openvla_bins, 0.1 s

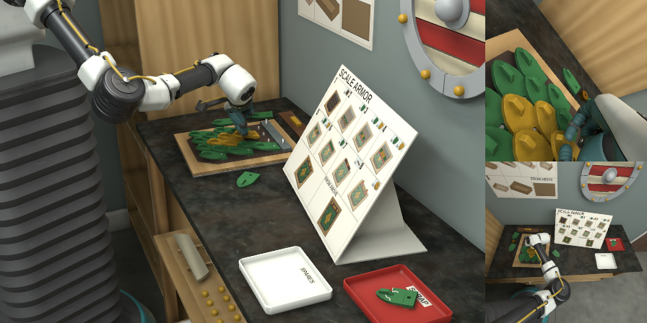R 0 -76 1751, 28 78 55, -31 -47 83, 0, tips 17 36 106, 19 56 107, 7 44 67, -10 42 60, -22 41 54. Base. Camera 748, -4 -90 -44

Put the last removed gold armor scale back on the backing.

127 129 128 128 128 128 0 128 128 128 128 128 128 128 128 128 128 128 128 128 128 128 128 128 128
